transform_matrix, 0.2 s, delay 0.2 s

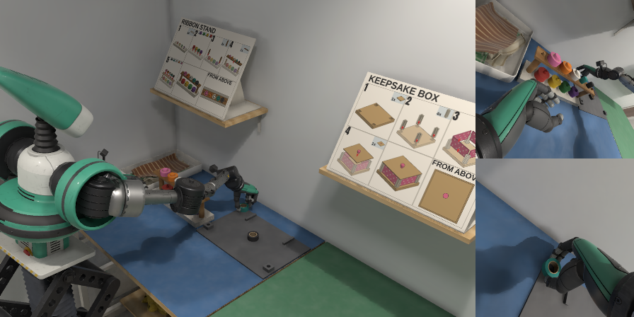R 722 -194 22, 0 2 -100, 99 -10 0, 35, tips 15 20 124, 24 70 125, 6 70 125, -9 40 60, -21 40 54. L 460 106 90, -6 -97 -24, -96 -1 26, 22, tips 15 -28 124, 21 -66 126, 4 -66 125, -13 -66 122, -27 -68 109. Base. Camera -641 -1279 1165, 68 56 -47, 64 -77 1
right matrix: 0.104 0.995 0.003 0.722 0.994 -0.104 0.015 -0.194 0.016 0.002 -1.000 0.022; gripper: 0.035; thumb: 0.015 0.020 0.124; index: 0.024 0.070 0.125; middle: 0.006 0.070 0.125; ring: -0.009 0.040 0.060; little: -0.021 0.040 0.054
left matrix: 0.257 -0.964 -0.060 0.460 -0.250 -0.007 -0.968 0.106 0.933 0.264 -0.243 0.090; gripper: 0.022; thumb: 0.015 -0.028 0.124; index: 0.021 -0.066 0.126; middle: 0.004 -0.066 0.125; ring: -0.013 -0.066 0.122; little: -0.027 -0.068 0.109
base: 0.000 0.000 0.000

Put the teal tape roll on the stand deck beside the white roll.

right matrix: 0.104 0.995 0.003 0.707 0.994 -0.104 0.015 -0.198 0.016 0.002 -1.000 0.054; gripper: 0.020; thumb: 0.016 0.036 0.121; index: 0.023 0.061 0.123; middle: 0.006 0.064 0.123; ring: -0.009 0.041 0.057; little: -0.021 0.041 0.052
left matrix: 0.257 -0.965 -0.059 0.460 -0.250 -0.007 -0.968 0.106 0.934 0.264 -0.243 0.090; index: 0.021 -0.065 0.125
